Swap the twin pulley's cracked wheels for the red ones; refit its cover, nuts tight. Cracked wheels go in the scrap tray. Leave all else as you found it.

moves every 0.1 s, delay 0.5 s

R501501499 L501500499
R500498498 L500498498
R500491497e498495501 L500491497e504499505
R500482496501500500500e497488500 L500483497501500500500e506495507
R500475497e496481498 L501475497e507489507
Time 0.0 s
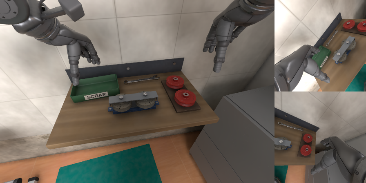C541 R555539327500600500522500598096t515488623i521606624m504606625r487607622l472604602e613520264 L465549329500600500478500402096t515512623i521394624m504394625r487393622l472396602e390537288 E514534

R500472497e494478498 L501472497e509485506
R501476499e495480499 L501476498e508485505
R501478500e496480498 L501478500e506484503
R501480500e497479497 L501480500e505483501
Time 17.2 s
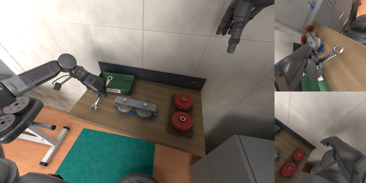C547 R567539336500600500523500597096t515488623i521606624m504606625r487607622l472604602e614525271 L454621355512596524410500544004t517467606i518440609m506456566r490459558l479459553e383571295 E514546

L498501500
hold
hold
L499508500499501499500
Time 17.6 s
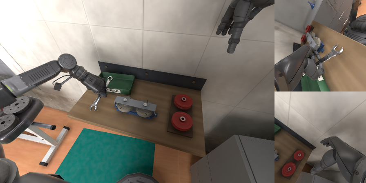C547 R567539336500600500523500597096t515488623i521606624m504606625r487607622l472604602e614525271 L454621355512596524410500544004t517467606i518440609m506456566r490459558l479459553e383571295 E514546

L499515500499503499500
L499518499500504500500
L499516499500504500500
L499513500
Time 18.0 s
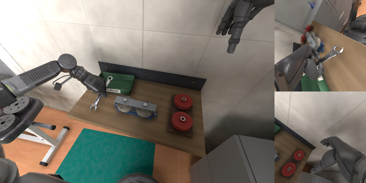C547 R567539336500600500523500597096t515488623i521606624m504606625r487607622l472604602e614525271 L454621355512596524410500544004t517467606i518440609m506456566r490459558l479459553e383571295 E514546

L498510500
L499506500
hold
hold
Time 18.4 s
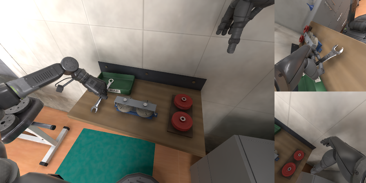C547 R567539336500600500523500597096t515488623i521606624m504606625r487607622l472604602e614525271 L455626355513596523412501548004t517467606i518440609m506456566r490459558l479459553e384573295 E514546

hold
Lt500499499i501503499
Lt501500500i500501500
Lt500501500i500499500
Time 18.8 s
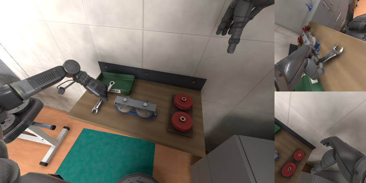C547 R567539336500600500523500597096t515488623i521606624m504606625r487607622l472604602e614525271 L455629355513597522413501549004t517467606i518440609m506456566r490459558l479459553e385574296 E514546

Lt500502500i500498500
Lt500503501i500497500
L498502500t500504501i500497500
Lt500505500i499494499m500500503r500500502l500501502
Lt500502499i499496499m500500506r500501504l500500503
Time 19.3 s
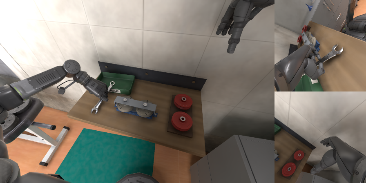C547 R567539336500600500523500597096t515488623i521606624m504606625r487607622l472604602e614525271 L455629355513597522413501549005t518468607i518440609m506456566r490459558l479459553e385574296 E514546

Lm500500506l500501503
Lm500500505r499500504l500500503
Lr499500503
Lm500500502r500500502l500500502
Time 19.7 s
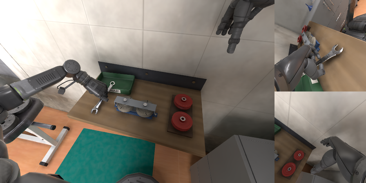C547 R567539336500600500523500597096t515488623i521606624m504606625r487607622l472604602e614525271 L455629355513597522413501549010t517471607i518437609m506456566r490459558l479459553e385574296 E514546

Lr500500502
hold
Ll500501501
hold
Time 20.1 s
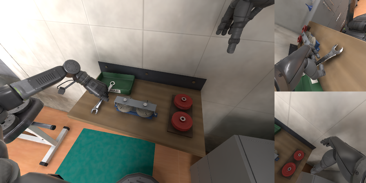C547 R567539336500600500523500597096t515488623i521606624m504606625r487607622l472604602e614525271 L455629355513597522413501549013t517473606i517433608m506456573r490459563l479460557e385574296 E514546

L499503500500499500500
L500504501500498499500l501500501
L500505502500497499500
L500505502
L500504501500498500500
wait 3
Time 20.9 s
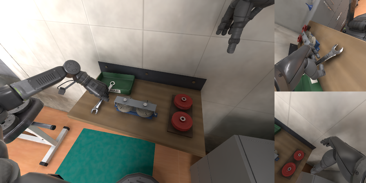C547 R567539336500600500523500597096t515488623i521606624m504606625r487607622l472604602e614525271 L455630355513597523412501547013t517473606i517433608m506456574r490459565l478461559e385575296 E514546

Lt500495500i500505500
hold
Li501505500
Lt500503500i501505500
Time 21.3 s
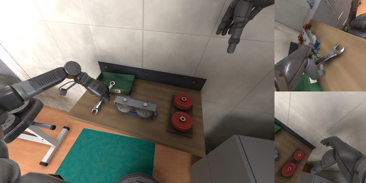C547 R567539336500600500523500597096t515488623i521606624m504606625r487607622l472604602e614525271 L455631356513596523411501545013t517473606i517433608m506456574r490459566l479461560e385575296 E514546

Lt500503500i500501499
Lt500500499i500502498m500500499l500500499
Lt500495498i500504497m500500497r500500497l500500497
Lt500493498i501506498
Lm500500497r500500497
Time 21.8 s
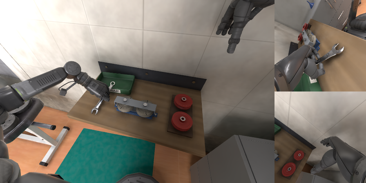C547 R567539336500600500523500597096t515488623i521606624m504606625r487607622l472604602e614525271 L455631356513596523411501545007t517469606i518437608m506456574r490459566l479461560e385575296 E514546

Li501506498m500500497r500500497l501499498
Lt501494498m500500497l501499498
Lm500500497r500500497l501499498
Lm500500497r500499497l500500498
